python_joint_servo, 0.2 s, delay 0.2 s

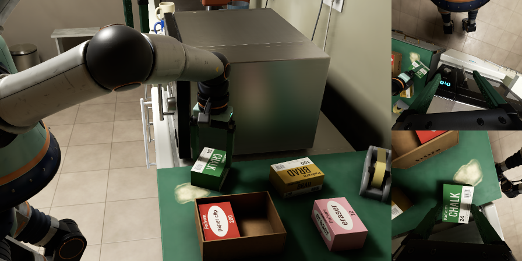R joints -49 136 34 95 118 -65 -8, 464 -310 51, 0 -1 -100, -63 78 -1, 70. L joints 136 -7 -109 58 -39 97 -120, 407 -59 287, 0 0 -100, 0 100 0, 80. Torso joints 331. Camera 71 -886 572, 44 72 -54, 85 -52 -1
right.servo_j([-0.863, 2.376, 0.597, 1.661, 2.060, -1.142, -0.135])
right.gripper.move(0.070)
left.servo_j([2.377, -0.121, -1.895, 1.005, -0.687, 1.699, -2.094])
left.gripper.move(0.080)
torso.move(0.331)

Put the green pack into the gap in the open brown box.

right.servo_j([-0.857, 2.376, 0.598, 1.660, 2.063, -1.148, -0.136])
right.gripper.move(0.065)
